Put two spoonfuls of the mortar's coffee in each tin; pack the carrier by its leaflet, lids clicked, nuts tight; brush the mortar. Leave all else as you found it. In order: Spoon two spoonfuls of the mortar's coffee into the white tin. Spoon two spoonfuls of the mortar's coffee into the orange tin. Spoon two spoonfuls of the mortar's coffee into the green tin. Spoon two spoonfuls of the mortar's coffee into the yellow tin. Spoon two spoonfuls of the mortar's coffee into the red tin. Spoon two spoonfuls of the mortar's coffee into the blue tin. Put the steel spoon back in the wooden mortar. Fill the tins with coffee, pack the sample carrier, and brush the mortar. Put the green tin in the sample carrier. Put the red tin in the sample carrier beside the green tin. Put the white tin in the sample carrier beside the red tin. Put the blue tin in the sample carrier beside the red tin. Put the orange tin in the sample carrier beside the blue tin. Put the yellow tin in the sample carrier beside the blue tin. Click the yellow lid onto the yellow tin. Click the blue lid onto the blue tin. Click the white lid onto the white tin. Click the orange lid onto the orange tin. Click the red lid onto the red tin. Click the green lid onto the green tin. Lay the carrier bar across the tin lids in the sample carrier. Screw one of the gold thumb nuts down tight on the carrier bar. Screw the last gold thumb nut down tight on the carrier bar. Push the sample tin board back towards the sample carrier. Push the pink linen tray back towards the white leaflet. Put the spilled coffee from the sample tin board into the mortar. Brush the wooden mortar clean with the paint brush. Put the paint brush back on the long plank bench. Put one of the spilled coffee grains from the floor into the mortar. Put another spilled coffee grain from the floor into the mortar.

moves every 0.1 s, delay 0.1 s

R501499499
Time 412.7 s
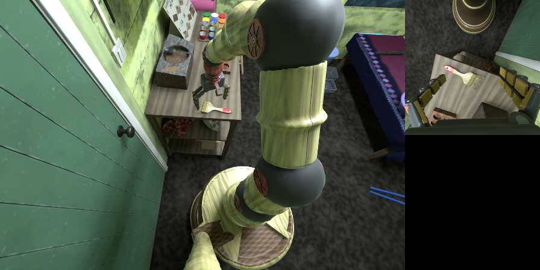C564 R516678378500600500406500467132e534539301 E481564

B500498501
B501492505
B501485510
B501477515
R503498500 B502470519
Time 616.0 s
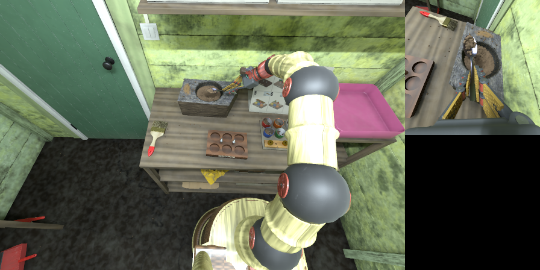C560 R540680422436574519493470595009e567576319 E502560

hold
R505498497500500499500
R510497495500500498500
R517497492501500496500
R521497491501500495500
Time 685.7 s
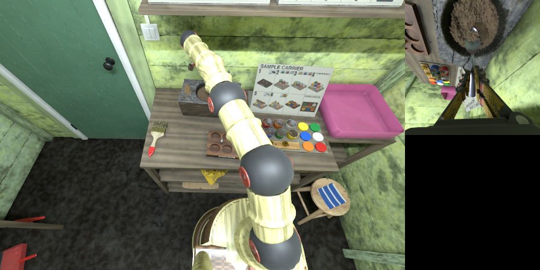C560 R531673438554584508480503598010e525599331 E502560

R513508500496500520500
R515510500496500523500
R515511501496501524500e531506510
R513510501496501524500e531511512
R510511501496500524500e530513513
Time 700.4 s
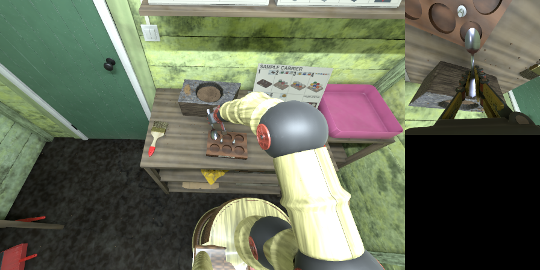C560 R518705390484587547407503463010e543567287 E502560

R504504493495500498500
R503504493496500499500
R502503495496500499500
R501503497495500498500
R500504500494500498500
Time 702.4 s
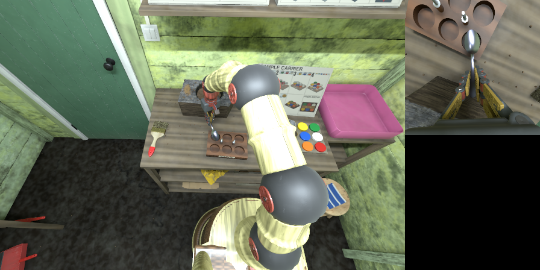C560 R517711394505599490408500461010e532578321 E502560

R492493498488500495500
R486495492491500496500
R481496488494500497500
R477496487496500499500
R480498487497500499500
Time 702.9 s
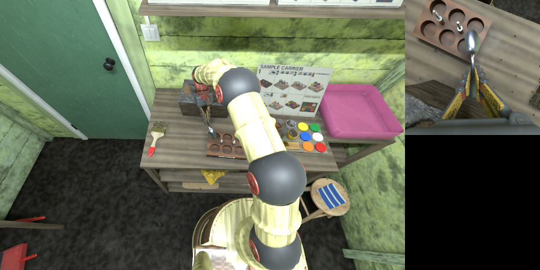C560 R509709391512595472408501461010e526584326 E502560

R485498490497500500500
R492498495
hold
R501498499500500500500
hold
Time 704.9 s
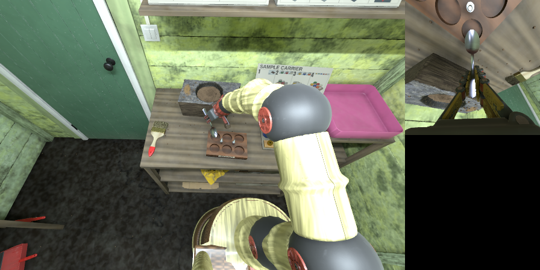C560 R515702389475590537419502442010e544564291 E502560

R504505495497500498500
R504502494496500498500
R505503493496500497500
R504503495497500497500
R502502497496500497500
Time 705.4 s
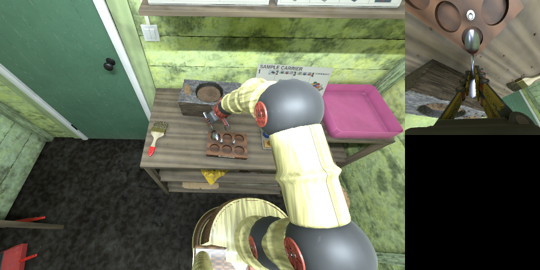C560 R516706387479593532419502441010e543563296 E502560

R499503499495500497500
R498503502495500497500
R498503503495500496500
R498503503495500496500
R498502503495500496500
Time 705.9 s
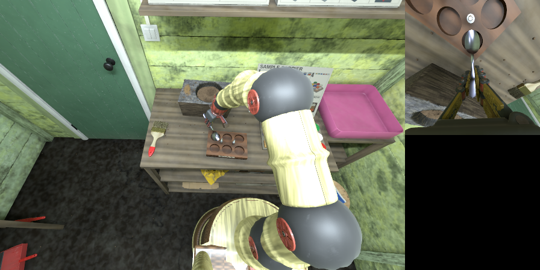C560 R516709387484596523419501441010e540563302 E502560

R498502503495500496500
R498502503494501496500
R498503502494500496500
R498503503494500496500
R498502503493500495500
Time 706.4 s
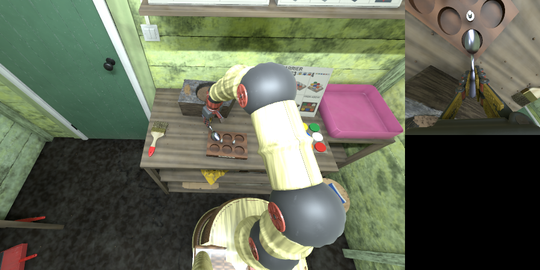C560 R514711389492599513419501441010e537567309 E502560

R498501503492500494500
R497500504491500494500
R497497505489500492500
R497494505486500490500
R496492504485500489500
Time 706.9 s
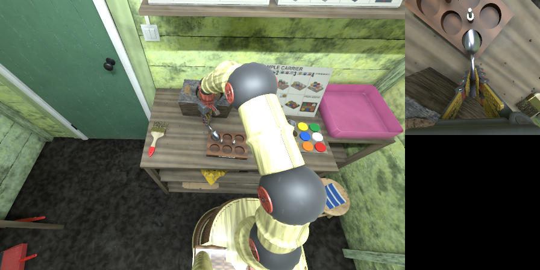C560 R513712392506600493419501441010e529576320 E502560

R495492501486500490500
R492493495489500492500
R487495488491500494500
R483496483494500496500
R481497481496500498500
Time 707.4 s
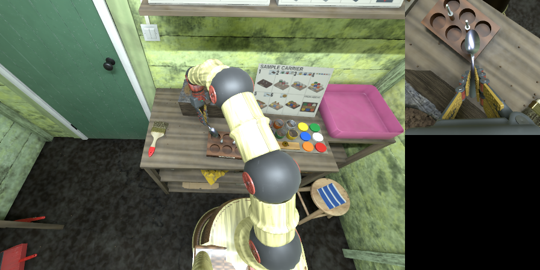C560 R508709390521593471419500441010e521585326 E502560

R484498482497500498500
R488498486
R494498493
Re494496512
R501498499499500500500
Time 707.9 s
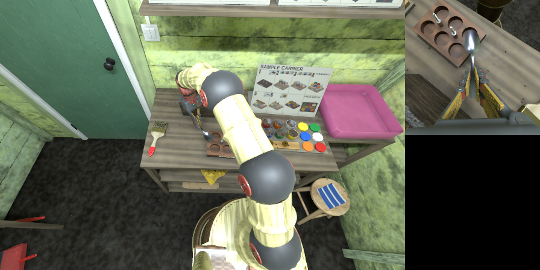C560 R501709384524592469419501441010e518584325 E502560

hold
hold
R503495499504499504500
R507491500510498508500
R513484501517497513500
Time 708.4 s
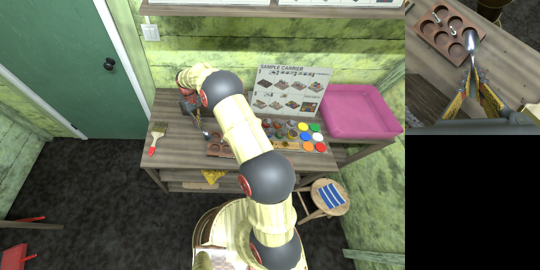C560 R502708383520594472420500440010e521579321 E502560

R516479502521496518500
R517476502524495521500
R517476503525495521500
R515479503522495518500
R512484503518496514500
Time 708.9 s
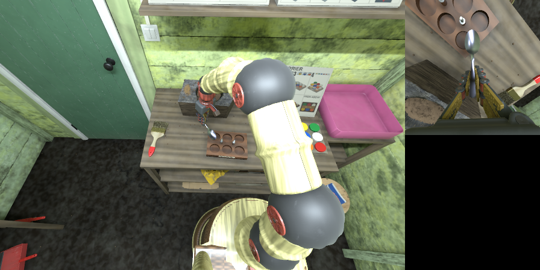C560 R509698386487598514425499434010e538558299 E502560

R511487503515497513500
R509496501512498510500
R507508500507499505500
R503518499503499502500
R500520500
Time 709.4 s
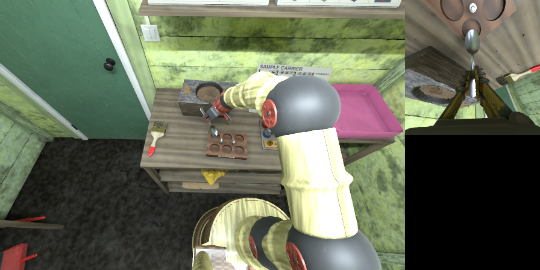C560 R513697388470589533428502430010e544561292 E502560

R500518499
R501512498
R503507497499500499500
R504505496497500497500
R503504496497500497500
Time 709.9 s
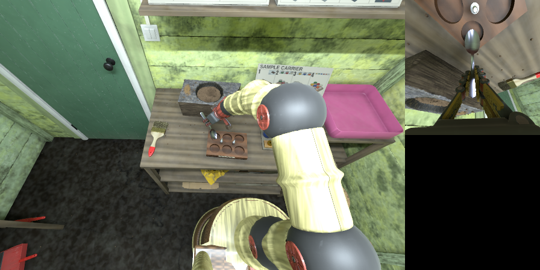C560 R513705387470590533429502430010e544565294 E502560

hold
hold
hold
R503500496
R504501495
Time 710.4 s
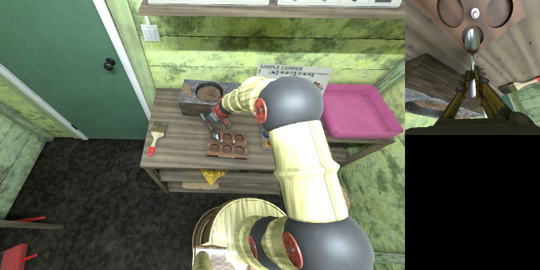C560 R514706386473591530429502430010e544564296 E502560

R504502494499501500500
R504503494498500499500
R503503496497500498500
R501503498496500497500
R499503500496500497500
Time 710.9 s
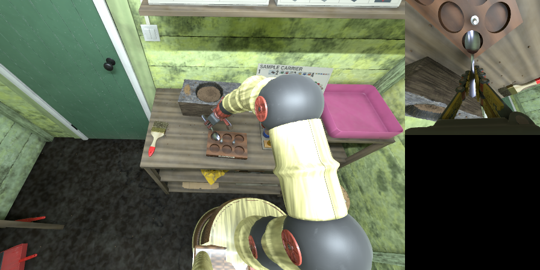C560 R515707385476593527428501430010e543563299 E502560

R498503501496500496500
R497503501495500496500
R497502502495500495500
R497502502495500495500
R497502502495500495500
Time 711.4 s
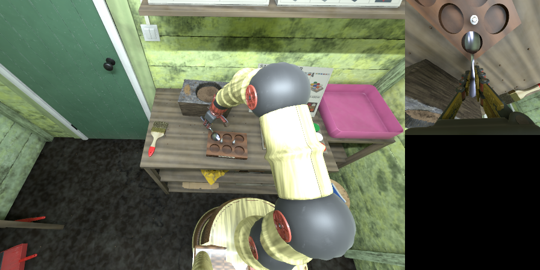C560 R514710386484597518429501430010e539563306 E502560

R497502502495500495500
R498502502495501495500
R498502502494500495500
R498502502494500494500
R497501503493500493500
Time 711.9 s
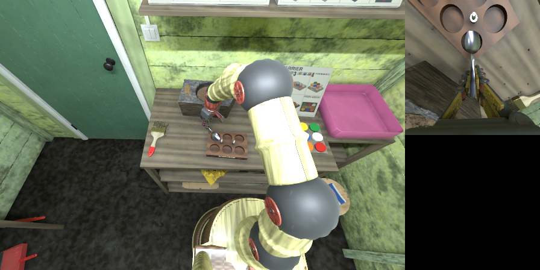C560 R512712387493600507429500430010e534567312 E502560

R496499504492500492500
R496496504490500490500
R496494504488500488500
R496492503487500488500
R495492501488500489500
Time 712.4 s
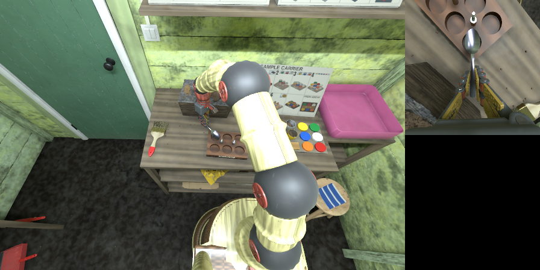C560 R510711390512599488429500430010e526576322 E502560

R493493494491500491500
R490495487493500493500
R486496481495500495500
R484497479497500497500
R486498480498500498500
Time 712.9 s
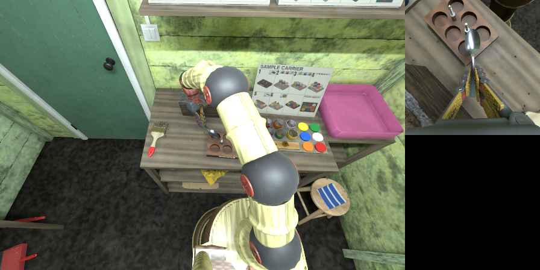C560 R504709384525593474429500430010e518581323 E502560

R489498484498500499500
R495498491
R500498497499500500500
R501498499
hold
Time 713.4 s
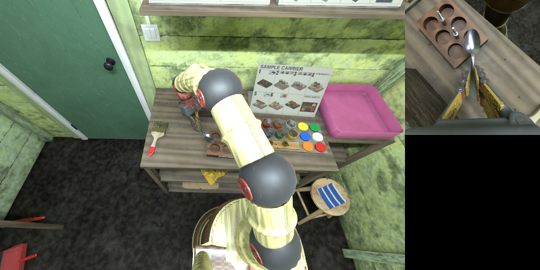C560 R500709379527592472429499430010e516581322 E502560

R501498499500499500500
R502494503500494501500
R504489509500488501500
R507481517500478501500
R509475522500470502500
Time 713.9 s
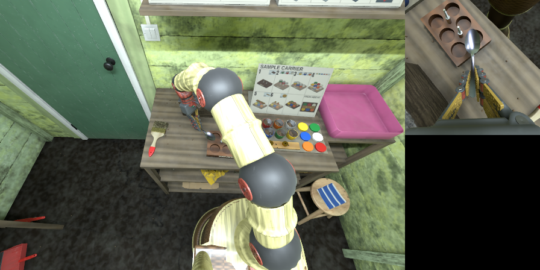C560 R501707381529592474436499424010e516580322 E502560

R509472525500466503500
R510472526500465502500
R510473526500466502500
R509476524500468502500
R508480522500470502500
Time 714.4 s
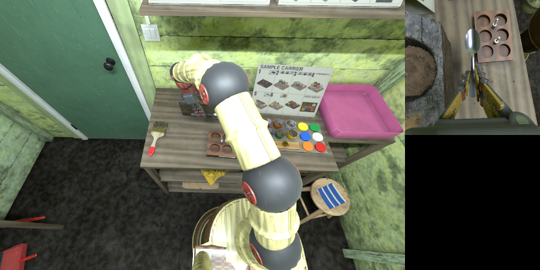C560 R506693397534594495498496400010e519571317 E502560

R508482521500471502500
R507485519500473502500
R507489518500476502500
R506493516500478501500
R506495515500480501500
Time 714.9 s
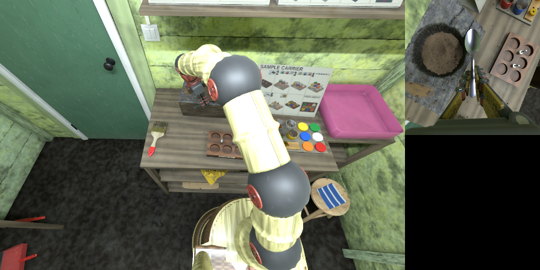C560 R509686408529595511547495412010e523567315 E502560

R505496514501481502500
R505497513501482502500
R505498512500482501500
R505499512500482501500
R505499513500482502500
